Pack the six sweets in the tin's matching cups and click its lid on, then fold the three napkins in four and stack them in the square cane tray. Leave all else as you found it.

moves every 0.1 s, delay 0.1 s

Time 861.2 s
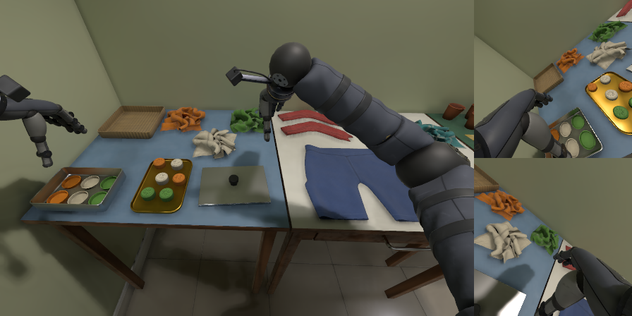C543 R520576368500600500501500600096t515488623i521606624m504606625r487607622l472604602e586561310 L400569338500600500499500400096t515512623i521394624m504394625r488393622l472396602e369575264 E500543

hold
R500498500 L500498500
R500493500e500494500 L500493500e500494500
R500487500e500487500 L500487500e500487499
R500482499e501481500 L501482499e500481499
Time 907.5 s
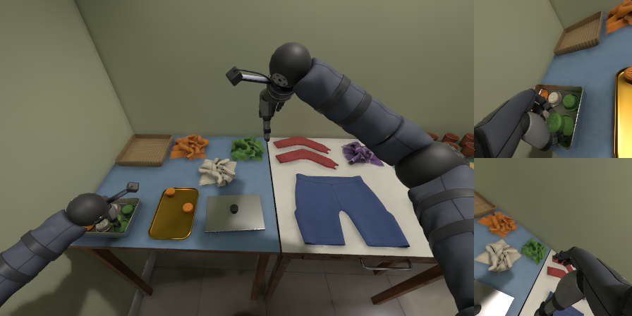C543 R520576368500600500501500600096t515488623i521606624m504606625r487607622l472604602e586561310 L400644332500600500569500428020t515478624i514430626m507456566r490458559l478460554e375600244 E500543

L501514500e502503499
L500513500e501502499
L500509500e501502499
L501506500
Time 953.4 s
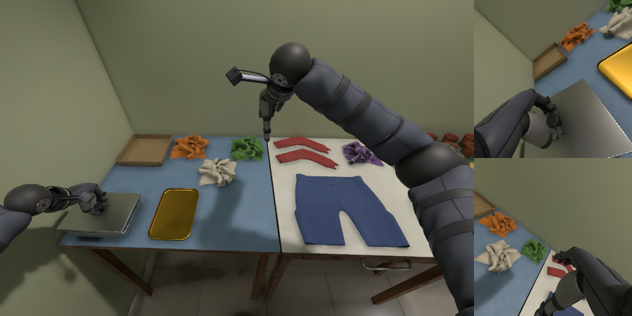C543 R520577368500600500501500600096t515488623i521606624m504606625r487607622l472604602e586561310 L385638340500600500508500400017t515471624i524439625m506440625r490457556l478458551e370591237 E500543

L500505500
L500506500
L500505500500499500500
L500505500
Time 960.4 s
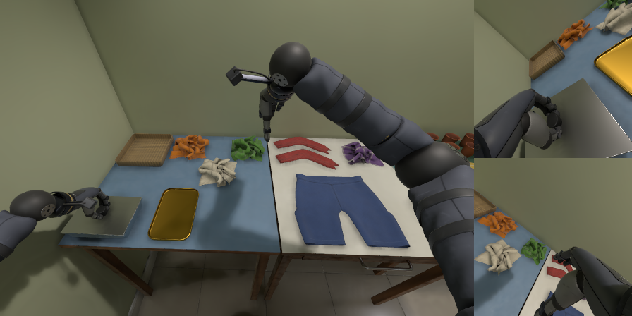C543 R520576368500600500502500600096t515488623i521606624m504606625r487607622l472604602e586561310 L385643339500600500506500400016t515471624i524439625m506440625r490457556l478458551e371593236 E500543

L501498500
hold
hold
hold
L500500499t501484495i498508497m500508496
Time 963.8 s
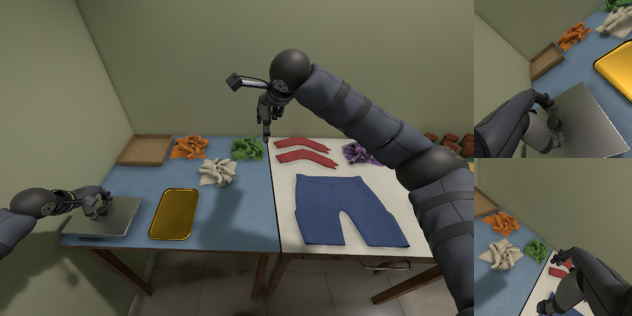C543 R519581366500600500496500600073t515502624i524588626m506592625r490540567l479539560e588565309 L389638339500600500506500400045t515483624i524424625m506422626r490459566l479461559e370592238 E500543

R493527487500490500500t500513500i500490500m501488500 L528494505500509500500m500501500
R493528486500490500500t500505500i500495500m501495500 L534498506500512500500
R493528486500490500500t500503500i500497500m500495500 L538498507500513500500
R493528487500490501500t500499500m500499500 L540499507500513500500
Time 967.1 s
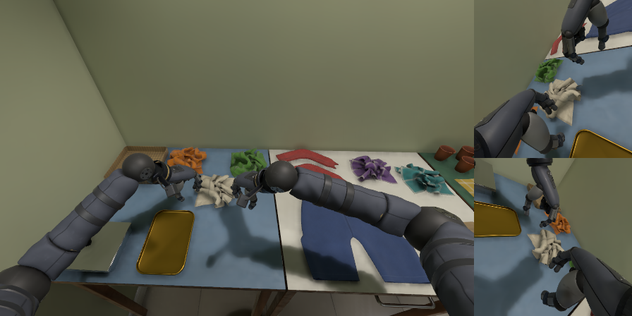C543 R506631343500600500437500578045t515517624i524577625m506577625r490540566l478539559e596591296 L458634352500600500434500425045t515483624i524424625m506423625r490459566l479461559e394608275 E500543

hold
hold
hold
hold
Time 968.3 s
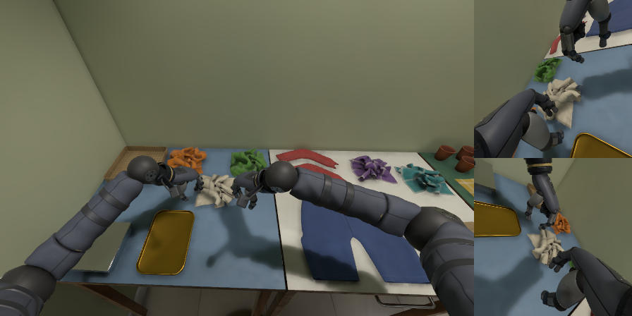C543 R506631342500600500437500578045t515517624i524577625m506577625r490540566l478539559e596590295 L461639353501600501434501424029t515475624i523431625m506430625r490459565l479461558e397610274 E500543

L506512505501500500500l500500501
L506513505501500499500
L505513505
L504512505
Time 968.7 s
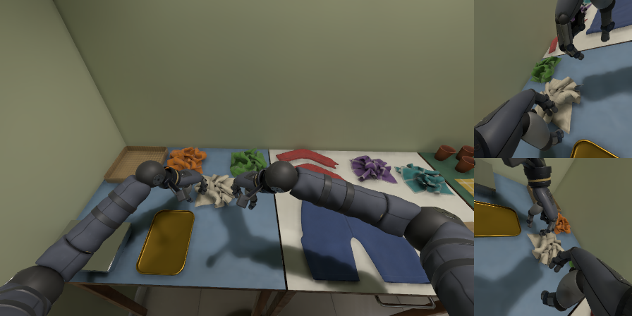C543 R506631342500600500437500578045t515517624i524577625m506577625r490540566l478539559e596591295 L463644356502600501434502425034t515478624i523429625m506428625r490459566l479461559e400612275 E500543

L504513504
L504514503
L503513502
L501511501
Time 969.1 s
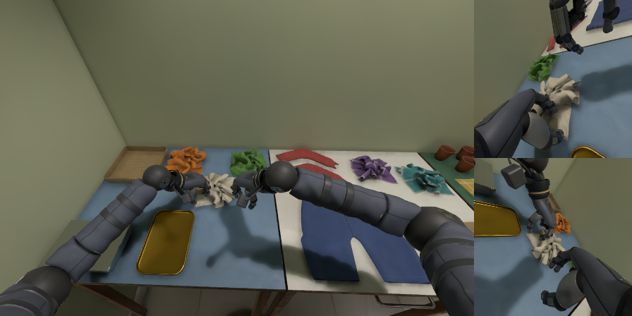C543 R506631342500600500437500578045t515517624i524577625m506577625r490540566l478539559e596591295 L465651357502600501434502425034t515478624i523429625m506428625r490459566l479461559e403613275 E500543

L500509501
L500507500
L500504500
hold
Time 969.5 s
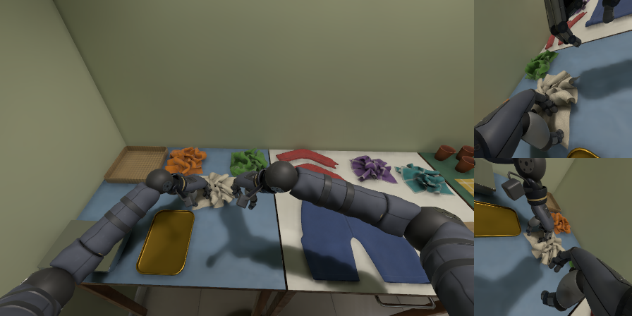C543 R506631342500600500437500578045t515517624i524577625m506577625r490540566l478539559e596591295 L465653358502600501434502425034t515478624i523429625m506428625r490459566l479461559e403614275 E500543

hold
hold
Lt500495500i500504500m500505500
hold
Li500504500m500505500
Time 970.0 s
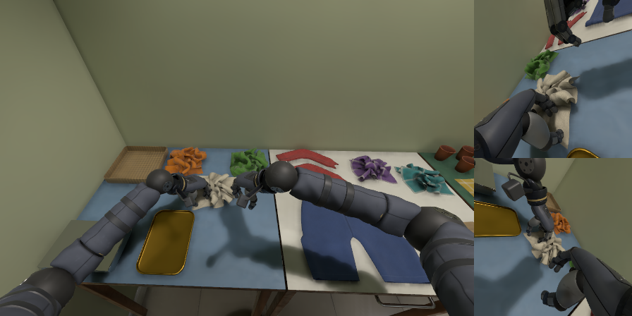C543 R506631342500600500437500578045t515517624i524577625m506577625r490540566l478539559e596591295 L465653358502600501434502425029t515475624i523432625m506432625r490459566l479461559e403614275 E500543

Lt500496500i500504500m500505500
Li500504500m500505500
Lt500496500i500504500m500505500
Lt500496500i500504500m500505500
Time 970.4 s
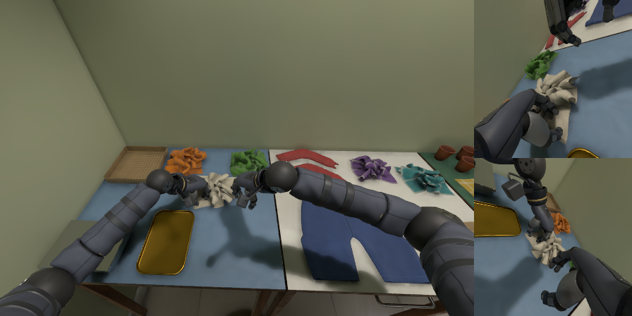C543 R506631342500600500437500578045t515517624i524577625m506577625r490540566l478539559e596591295 L465653358502600501434502425020t515472624i523436625m506438625r490459566l479461559e403614275 E500543

Lt500496500i500504500m500505500
Lt500496500i500504500m500505500
Lt500496500i500504500m500505500
Lt500496500i500504500m500505500
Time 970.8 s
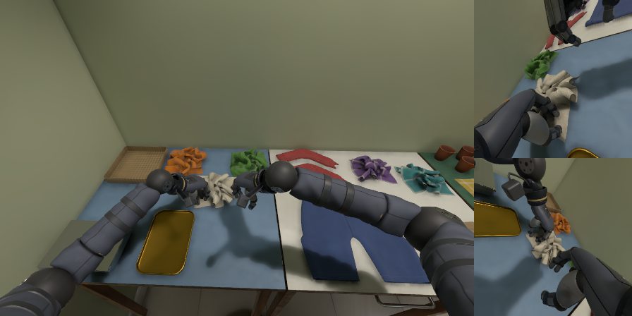C543 R506631342500600500437500578045t515517624i524577625m506577625r490540566l478539559e596591295 L465653358502600501434502425011t515468624i523441625m506444626r490459566l479461559e403614275 E500543

Lt500496500i500505500m500505500
Lt500495500i500505500m500505500
Lt500495500i500505500m500505500
Lt500495500i500505500m500506500
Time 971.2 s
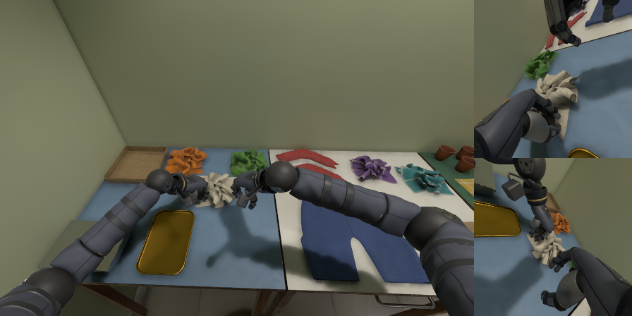C543 R506631342500600500437500578045t515517624i524577625m506577625r490540566l478539559e596591295 L465653358502600501434502425000t515463624i524446626m506450626r490459566l479461559e403614275 E500543

Lt500495500i500505500
Lt500495500i500505499
Lt500494500i500504499
Lt500493499i500503499
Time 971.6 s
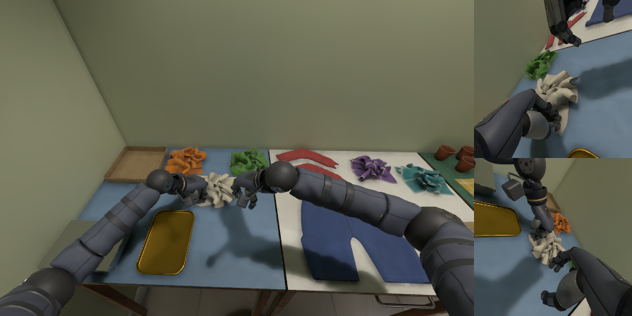C543 R506631342500600500437500578045t515517624i524577625m506577625r490540566l478539559e596591295 L465653358502600502434502425000t515460625i524451625m506453626r490459566l479461559e403614275 E500543

Lt500493499
Lt500494498i499503499m500503498r500500499
Lt501490496i498505498m500505497r500500497l500500498
Lt501488495i497506498m499506496l501500497
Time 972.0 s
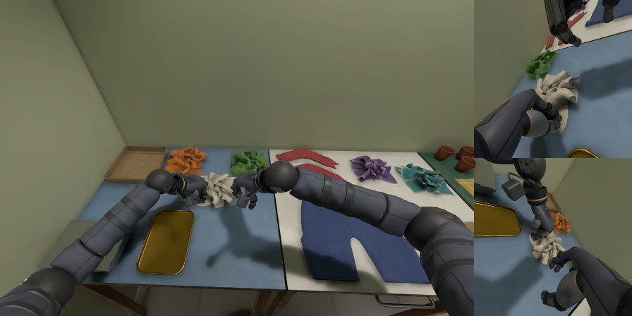C543 R506631342500600500437500578045t515517624i524577625m506577625r490540566l478539559e596591295 L465653358502600502434502425000t516459625i525451625m507453626r490459565l479461559e403614275 E500543

Lr500500497
Lt500488496r500500497l501499497
Lr500500497
Lr500500497l500500498
Lr500500497l500500498
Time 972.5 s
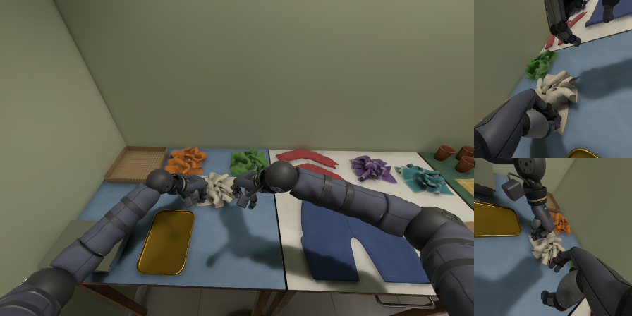C543 R506631342500600500437500578045t515517624i524577625m506577625r490540566l478539559e596591295 L465653358502600502434502425000t515458625i523451625m506454625r490459561l479460555e403614275 E500543

Ll500500498
Lr500499497l500499498
Ll500499498
hold
Lr499499498l500499499
Lt500491497i499503499m500502499r499499500
Lt500505499i501491502m501488501r500500503l501501503
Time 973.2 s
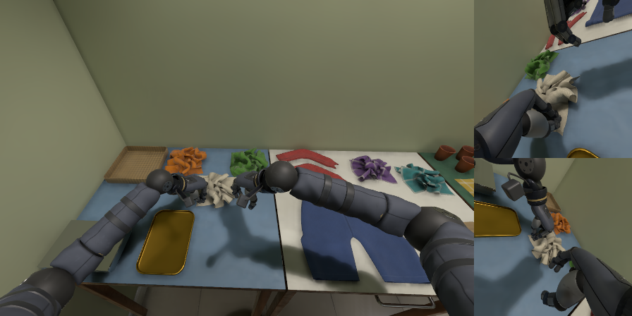C543 R506631342500600500437500578045t515517624i524577625m506577625r490540566l478539559e596591295 L465653358502600502434502425000t515458625i523451625m506453625r490458556l478458551e403614275 E500543

Lt499521500i501478501m501476501r500502508l500501504
Lt500522500i502475500m501474501l500502505
Lt500523500i500477499m500482499
Lt500515499i499481497m499487499r500500502l500500502
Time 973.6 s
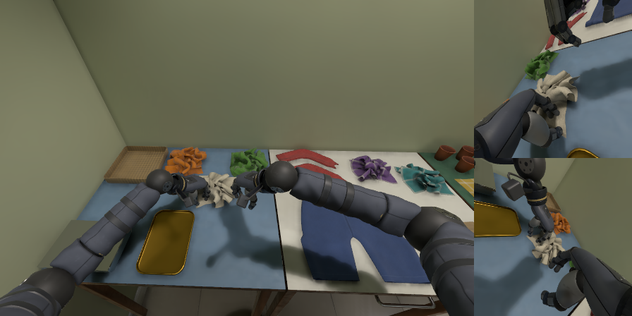C543 R506631342500600500437500578045t515517624i524577625m506577625r490540566l478539559e596591295 L465653358502600502434502425032t515476624i525429626m507428626r490460564l478461556e403614275 E500543

Lt500512499i499491498m499494499r500500502l501500502
Lt500510500i499492499
Lt500507500i500497501
Li500502501l500500501
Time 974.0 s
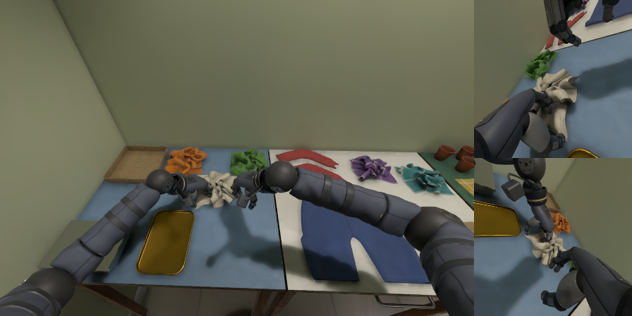C543 R506631342500600500437500578045t515517624i524577625m506577625r490540566l478539559e596591295 L465654358502600501434502425050t515486623i523419624m506423625r490460566l479461558e403614275 E500543

Lt500501501i501501501
Lt500493501i500502501m500502500r500500499
Lt501487500i500503500m500504499r500500497l500500497
Li500504500m500504499l501500497
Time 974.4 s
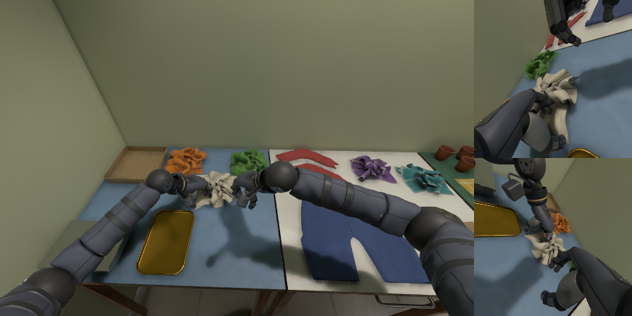C543 R506631342500600500437500578045t515517624i524577625m506577625r490540566l478539559e596591295 L465653358501600501434502425045t515483624i523422625m506424625r490460565l478461558e403614275 E500543

Lt501490499i500504500m500504500r500500497
Lt500496499i500503500r500500497l501499498
Lt500499500l500499498
Lm500502500r500499498
Lt499501501
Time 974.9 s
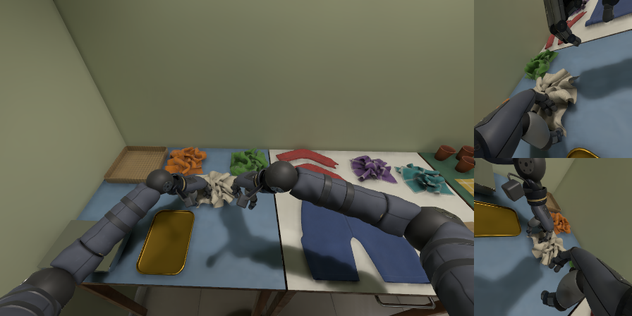C543 R506631342500600500437500578045t515517624i524577625m506577625r490540566l478539559e596591295 L465654358502600501434502425032t516475624i523426625m506429625r490460561l479460554e403614275 E500543

Lt499502501m500501500r500499500l500500501
Lr500499501l500501502
Li500501500r500500502
Lr500500502l501501502
Lr500500502
Lt500501500i500501500m500501500r500500502l501500502
L500502500500500501500t500496500i500503500m500503500r500500501l500500501
L500502500499500502500t500492498i500505499m500505499r500500497l500500498
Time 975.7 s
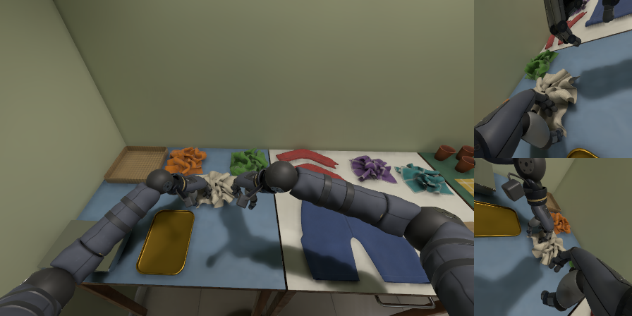C543 R506631342500600500437500578045t515517624i524577625m506577625r490540566l478539559e596591295 L465654358501600501434502424030t516475624i523428625m506430625r490459564l479461558e403614275 E500543

L500502500498500501500r500500497
Lt500493498i500504499m500504499
Lr500500497l501499498
Ll501499498
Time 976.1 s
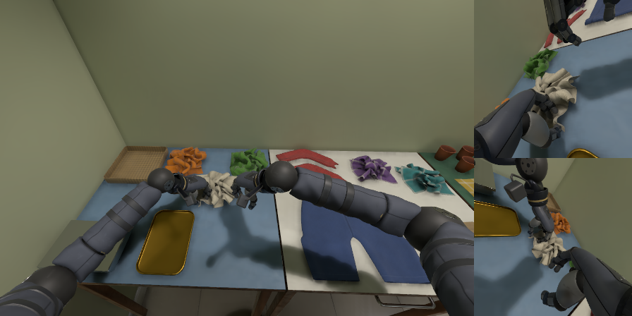C543 R506631342500600500437500578045t515517624i524577625m506577625r490540566l478539559e596590295 L465654358500600500434500424017t516466622i523433624m506435624r490459561l479461555e404614275 E500543

Lt500498500i500502500m500501500l501499498
Lm500501500r500499497l500500498
L500501500t500498500i500502500m500502500l500500498
Lt500498500i500502500l500499498
Lm500502500r499499499l500499499
